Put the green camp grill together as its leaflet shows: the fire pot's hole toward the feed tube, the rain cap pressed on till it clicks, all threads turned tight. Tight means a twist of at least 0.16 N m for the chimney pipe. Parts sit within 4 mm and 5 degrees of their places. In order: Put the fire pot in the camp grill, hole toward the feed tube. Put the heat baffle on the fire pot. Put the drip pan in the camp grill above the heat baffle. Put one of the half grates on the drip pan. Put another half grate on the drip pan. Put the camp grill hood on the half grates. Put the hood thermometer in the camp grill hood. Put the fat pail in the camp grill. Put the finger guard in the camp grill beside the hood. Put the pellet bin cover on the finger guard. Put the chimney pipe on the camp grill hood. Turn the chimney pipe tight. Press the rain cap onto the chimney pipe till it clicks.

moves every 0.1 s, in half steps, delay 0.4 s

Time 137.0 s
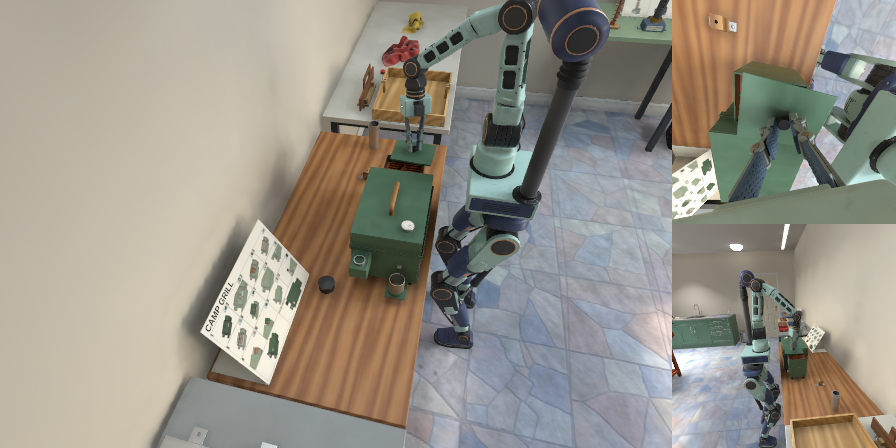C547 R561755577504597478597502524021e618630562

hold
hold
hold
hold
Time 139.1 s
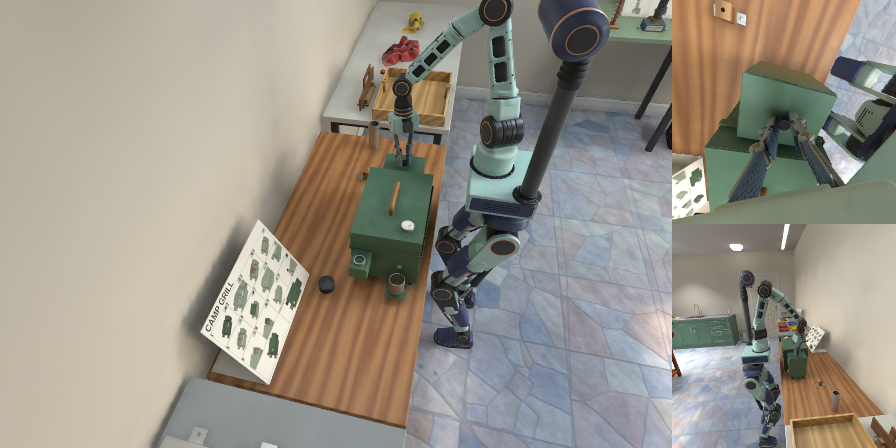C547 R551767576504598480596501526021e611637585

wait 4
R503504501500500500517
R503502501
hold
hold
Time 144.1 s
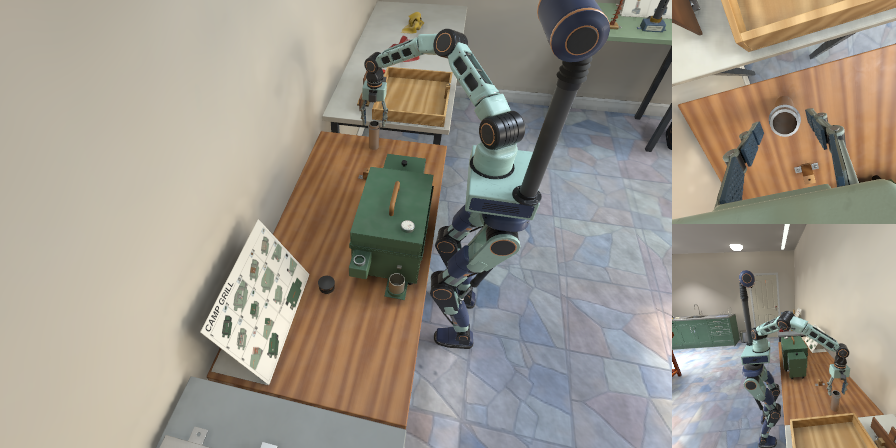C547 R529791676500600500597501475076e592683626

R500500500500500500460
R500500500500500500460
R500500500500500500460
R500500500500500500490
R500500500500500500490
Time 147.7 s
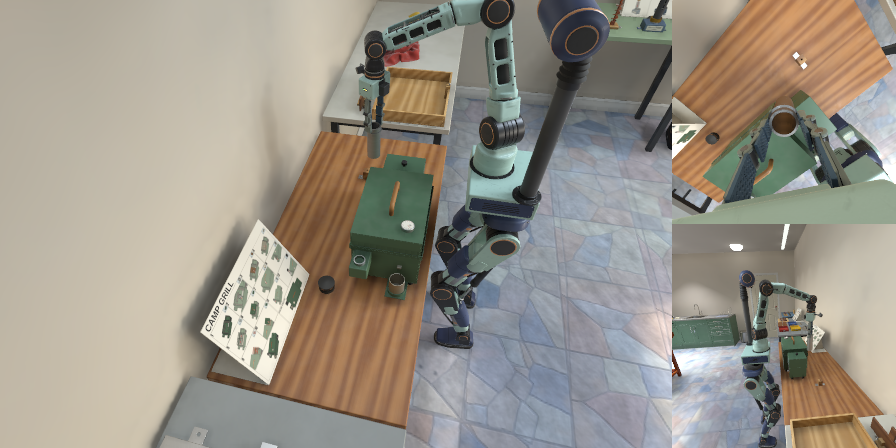C547 R522726574500600500562500579047e608635576

R492478392500470500500
R491480390498468501500
R490482393498468501500
R491484390498468501500
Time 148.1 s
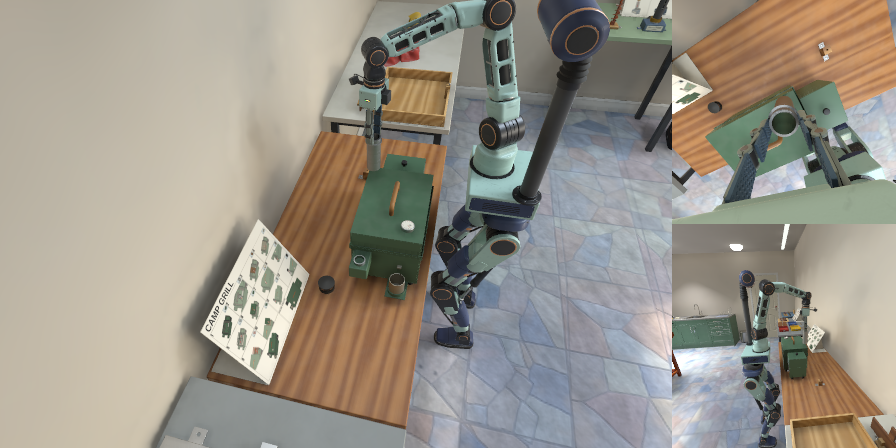C547 R521721550500600500540499591047e604634572

R492486388497468499500
R491488390497466499500
R490490388498466501500
R491494390498468501500
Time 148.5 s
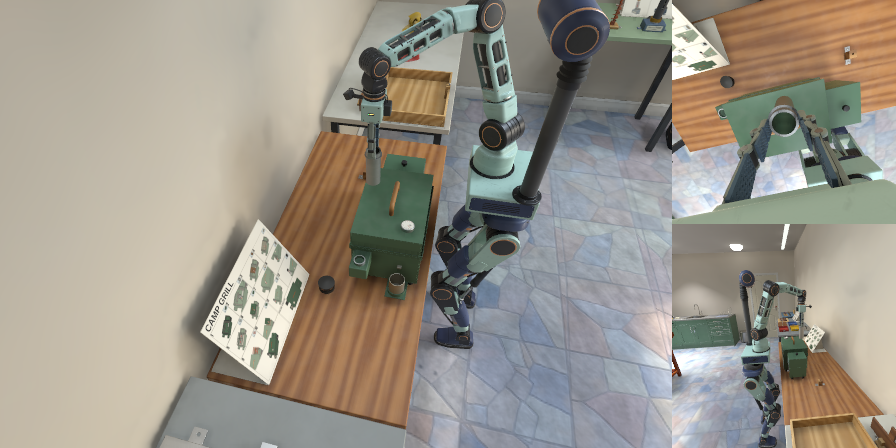C547 R519716526500600501517499599047e594637570

R494498391498466501500
R493502394498464501500
R493508394498464501500
R492520398498464501500
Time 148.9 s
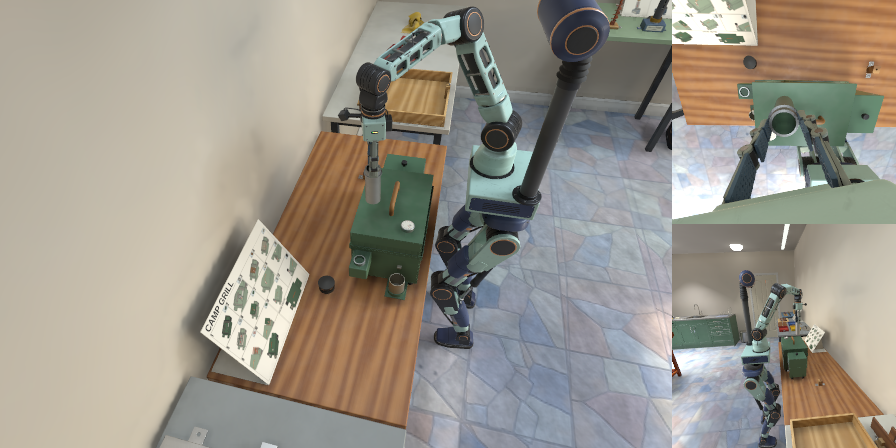C547 R518714501501600500491500600047e579643563

R494544413498462501500
R497568438498466501500
R498588470498480501500
R500600491
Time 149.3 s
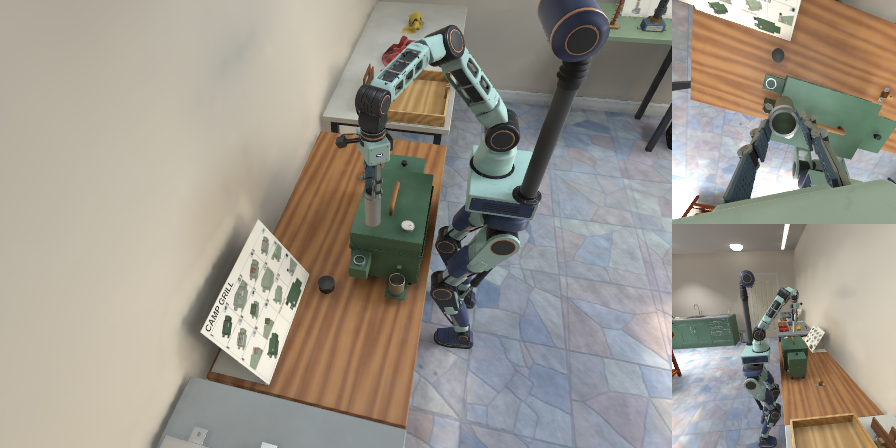C547 R516716478501600500464500593047e565651550

R501586502
R500558504e484518509
R501530502
hold
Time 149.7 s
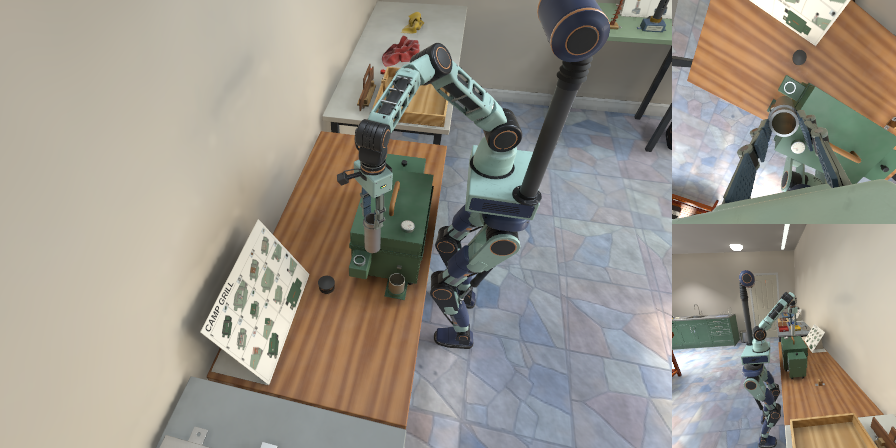C547 R516735469501600500449500586047e558658545

R501498502
hold
hold
hold
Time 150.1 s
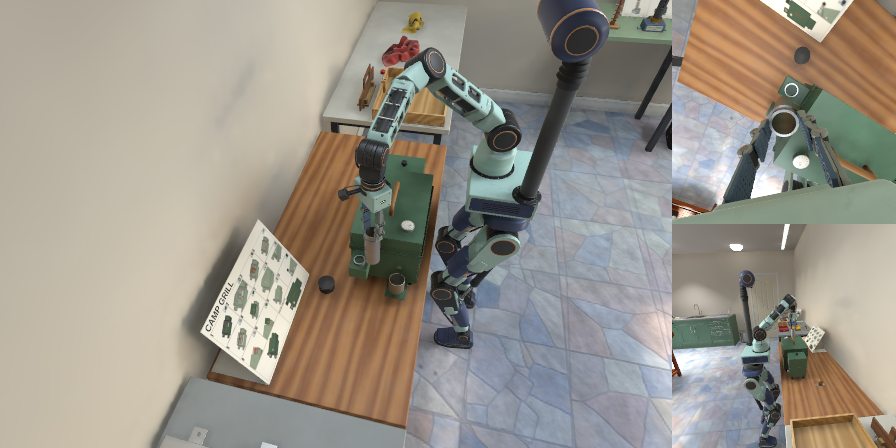C547 R516743469501600500450501586047e556661546

hold
R486504504
R473508508
R465510509
R465510509
R470510507
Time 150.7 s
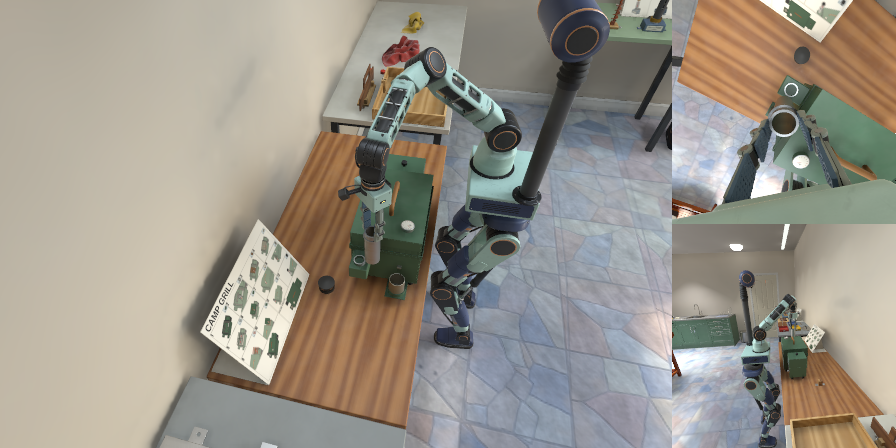C547 R515743470501600500450501586047e556661546

R478510505
R488506503
hold
hold
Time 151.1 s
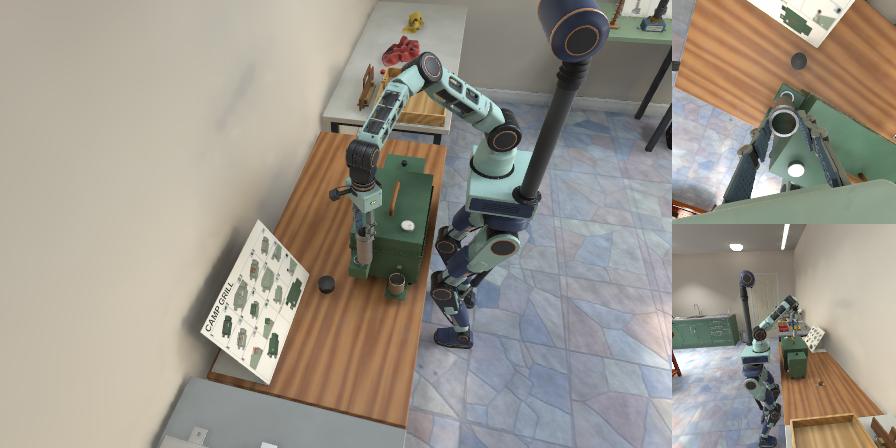C547 R508745472501600500450501586047e553665546

hold
hold
R500502500
R500506500
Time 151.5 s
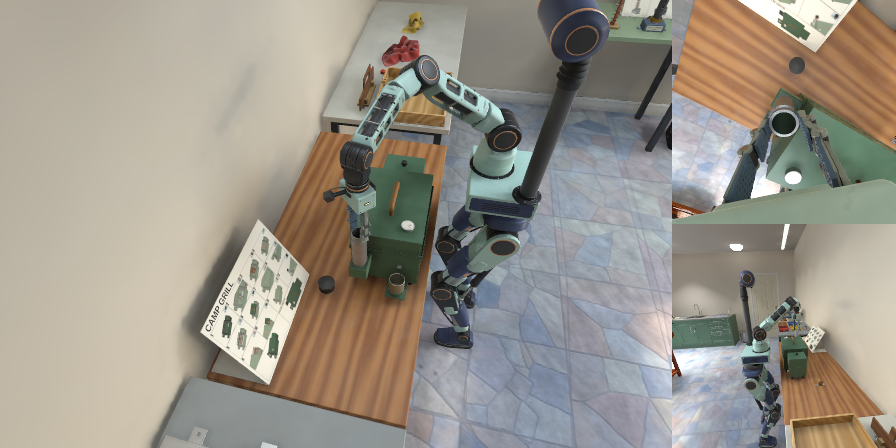C547 R506747472501600500450501586047e552666545

R500508500
R500508500
R502508499498500501500
R500506500
R499498498500500500500
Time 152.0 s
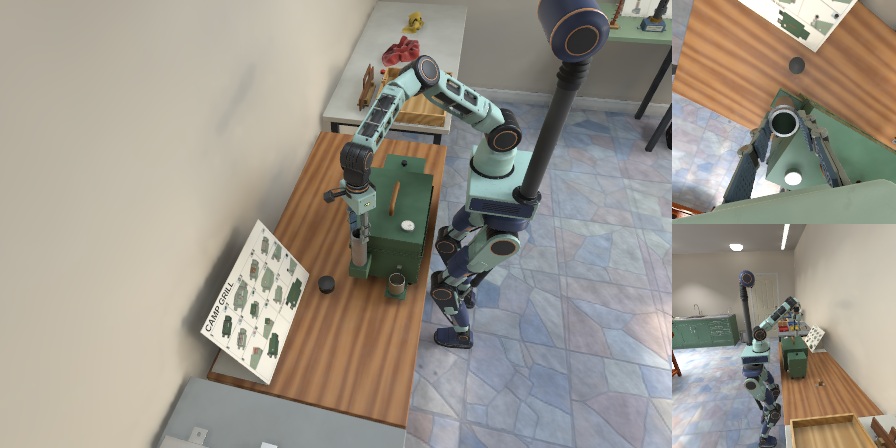C547 R506748472501600500450501586047e552666545

hold
hold
hold
hold
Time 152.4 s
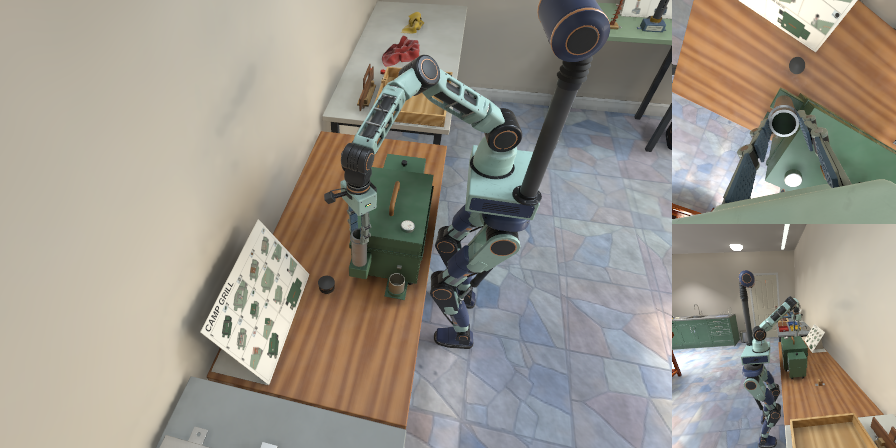C547 R506748472500600499450501586047e552666546

hold
R497500499500510500500
R497502499500520500500
R497502499500522500500
R497502497500522500500
R497502497500524500500
R498502496500524500500
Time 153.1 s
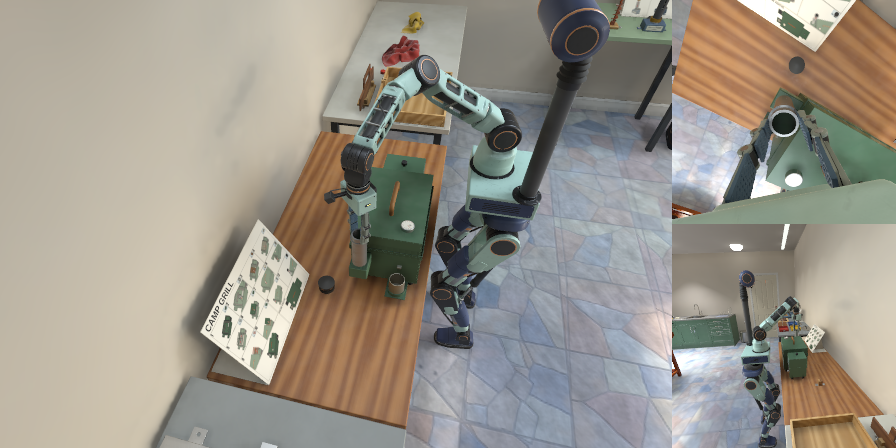C547 R506748472501600499454501589047e552666545

R498502496500524500500
R500502496500524500500
R501502497500522500500
R500502500500522500500
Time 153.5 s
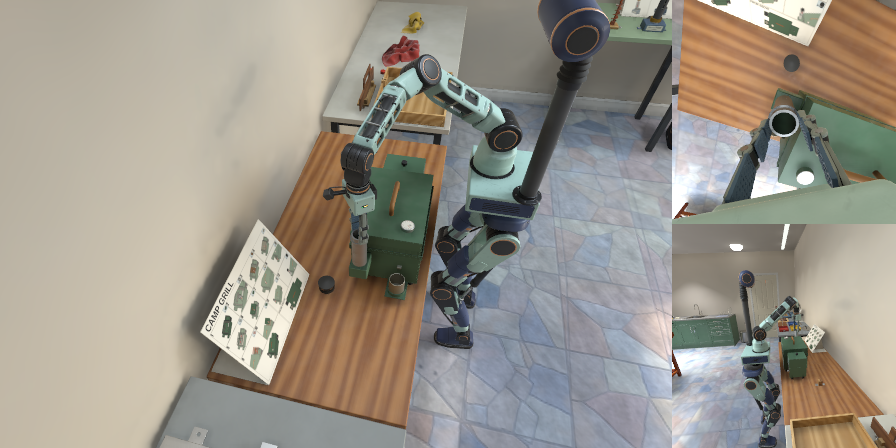C547 R506748472501600499470501595047e553665545

R500502500500524500500
R498500501500524500500
R496500502500524500500
R496500500500524500500
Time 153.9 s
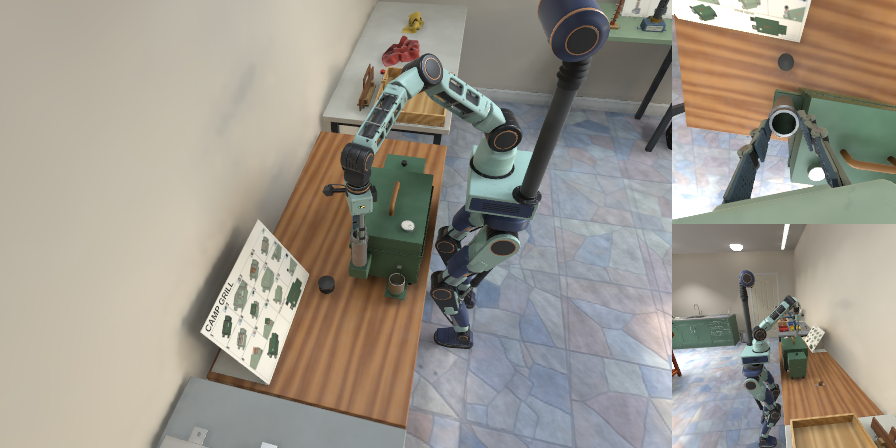C547 R506748472501600499487501599047e554663544

R495500498500522500500
R494500496500522500500
R496500495501524502500
R496500495501522502500
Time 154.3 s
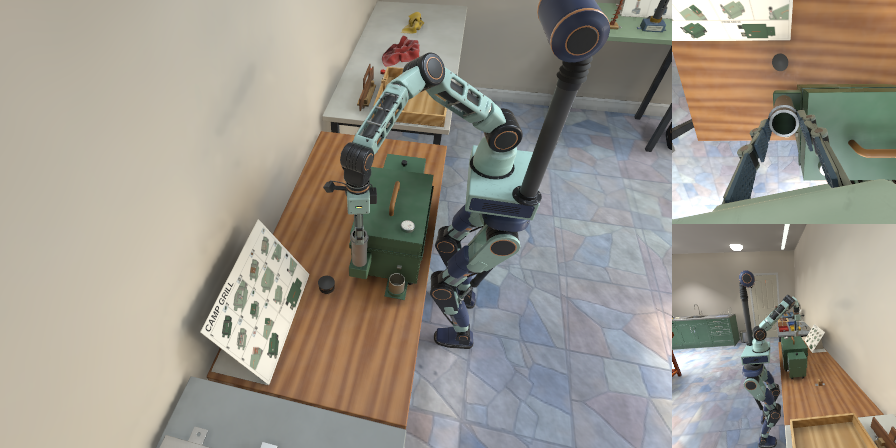C547 R506748472501600499505501600047e555662543

R497500497501514502500
hold
hold
hold
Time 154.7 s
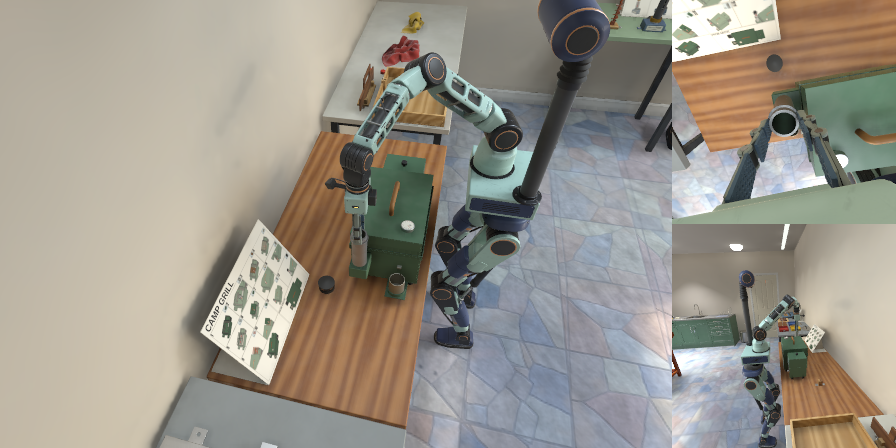C547 R506748472501600499522501598047e556662542

R497504497
R497508497
R497510497
R497500499500500500500
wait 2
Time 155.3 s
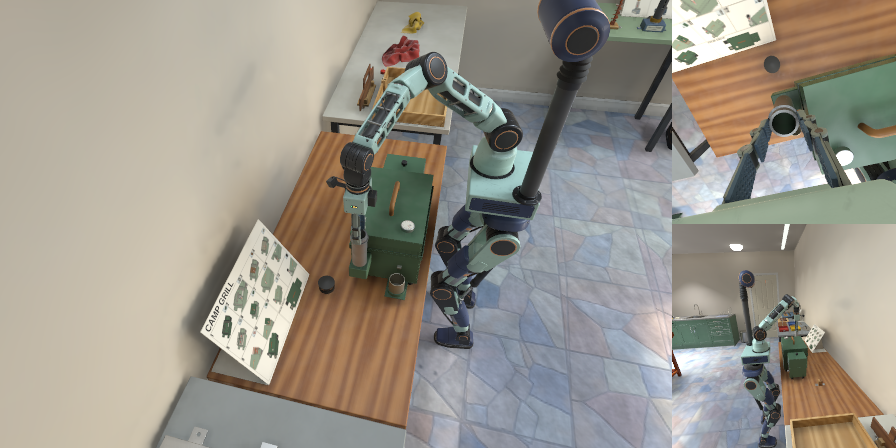C547 R506748472501600499526501597047e556661542

hold
hold
hold
R497500497500546500500
R497500497501592502500
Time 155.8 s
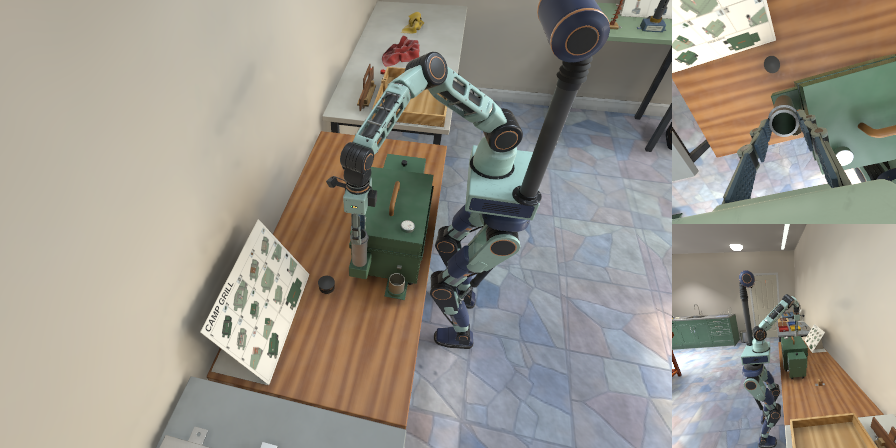C547 R506748472501600499526501597047e556661542

R497500497503610501500
R497500497503608501500
R497500497502610499500
R497500497502610499500
R497500497502610499500
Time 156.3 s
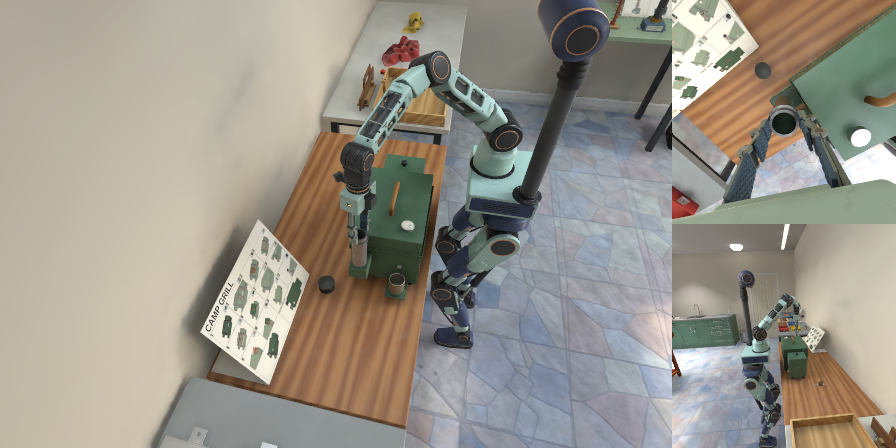C547 R506749472501600499572500570047e559659539

R495500498502610499500
R495500498500610500500
R495500498500610500500
R495500498501612502500
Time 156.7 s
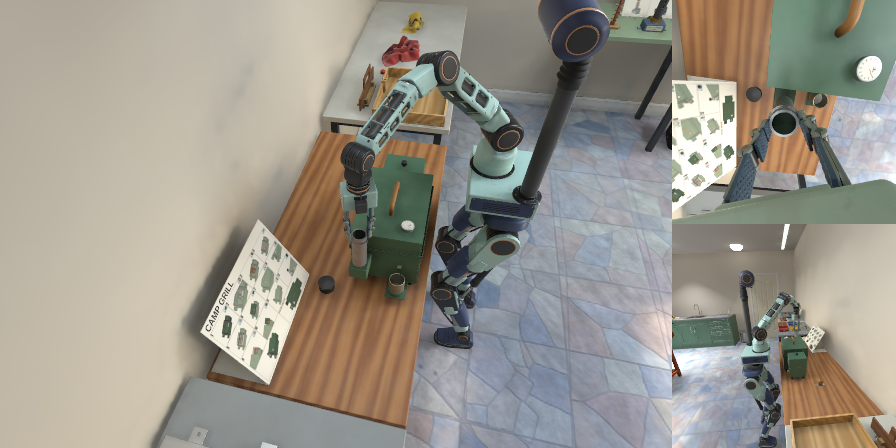C547 R506749472501600499600499494047e563655534

R495500498501612502500
R495500498501610502500
R495500498501612502500e511496484
R493498499503610501500
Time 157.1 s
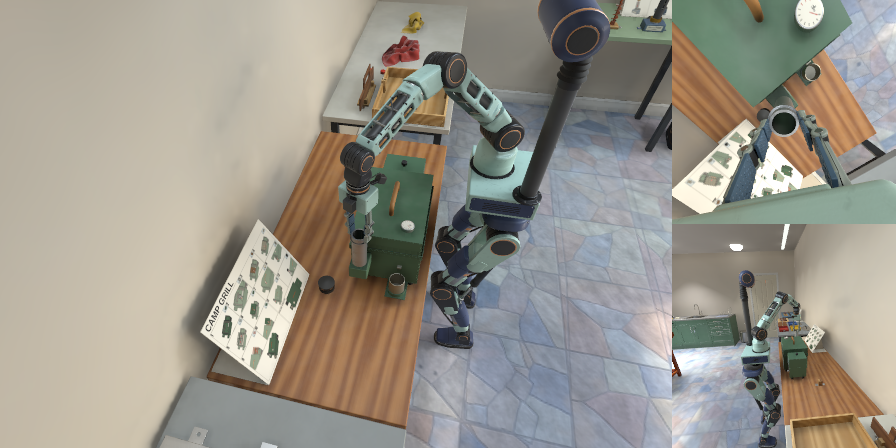C547 R506749472501600499563499422047e567654529

R494498501503610501500
R494498501503610503500
R494498501503610503500
R494498501503610501500
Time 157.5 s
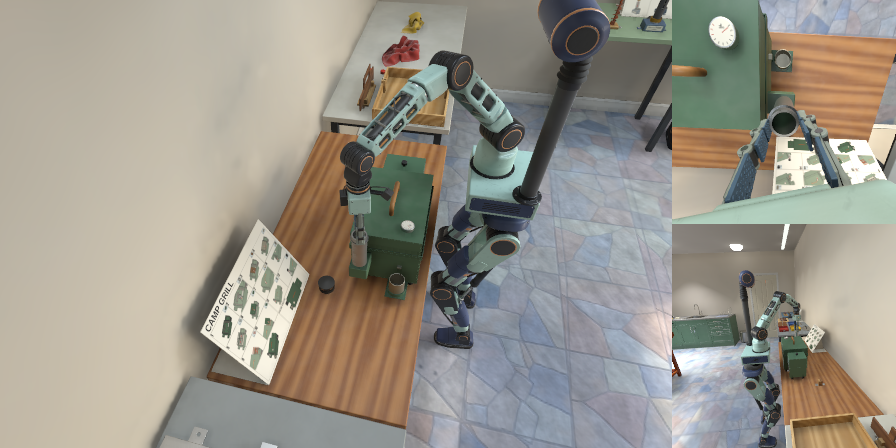C547 R506749472502600498484499401047e569653526

R494498501503612501500
R494498501504612500500
R494498501502612499500
R494498501502612499500
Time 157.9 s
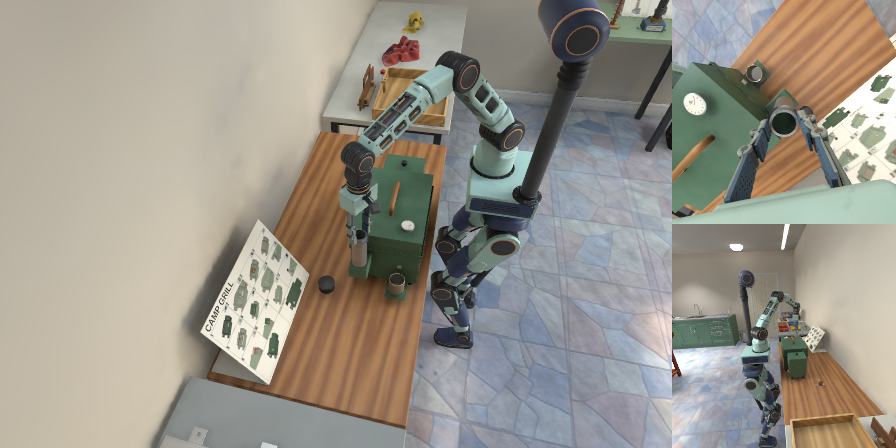C547 R506749472501600498417499445047e573651522

R496498500502608499500
R496498500500608500500
R496496500501602502500
R496496500501564502500
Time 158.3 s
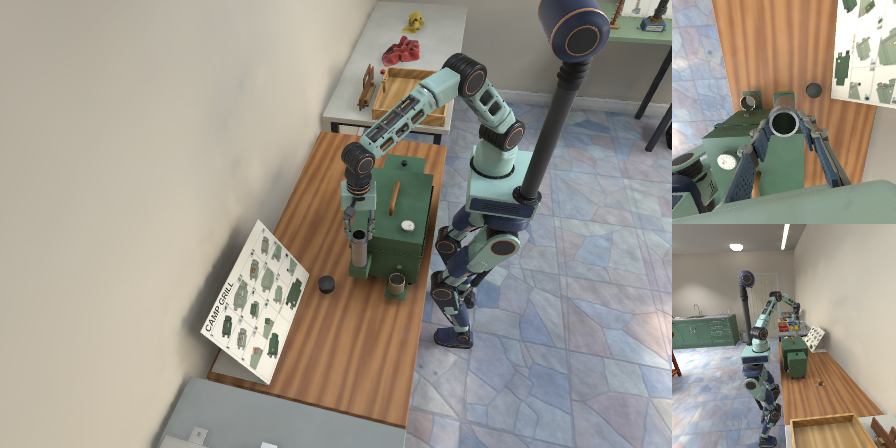C547 R506749472501600499403501526047e576652517

R496496500501524502500
hold
hold
R500500500500500500500
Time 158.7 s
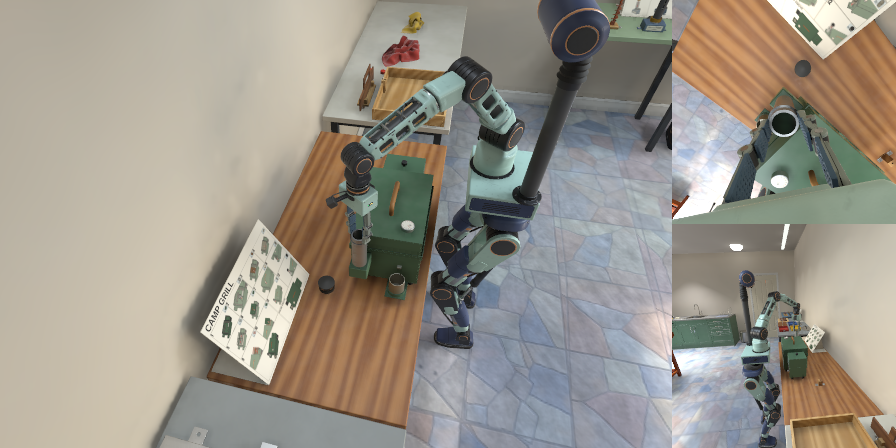C547 R506750472501600499441502580047e578652513

hold
hold
hold
R500500500500500500513
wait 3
R498500501500484500500
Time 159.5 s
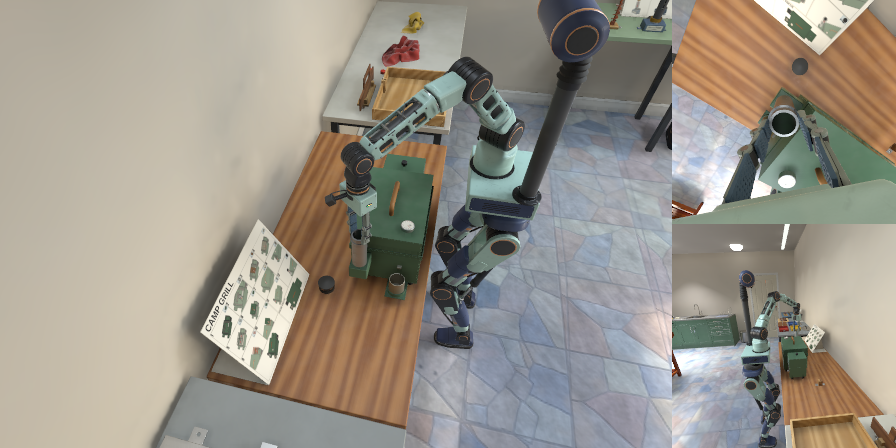C547 R506750472501600499442502582047e578652513

R498498501500442500500
R498498501500406500500
R498498501500392500500
R497500499498390501500
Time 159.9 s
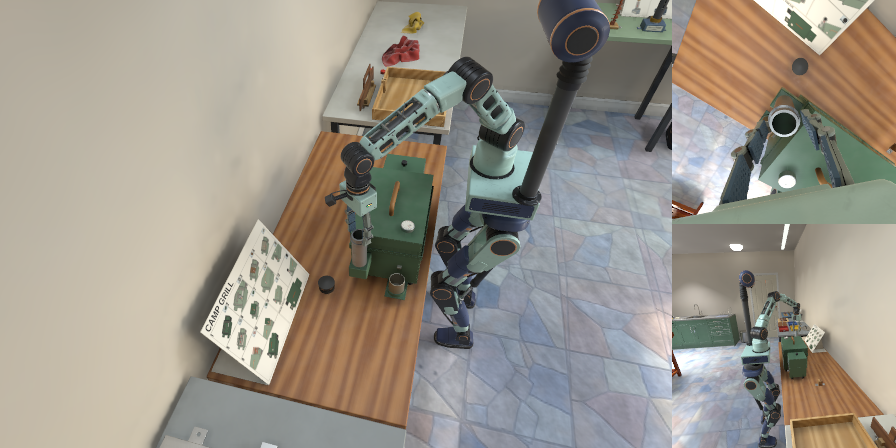C547 R506750472501600499441501581060e578652513

R499500498498390501500
R500500500500390500500
R500500500499394498500
R500502500499390498500
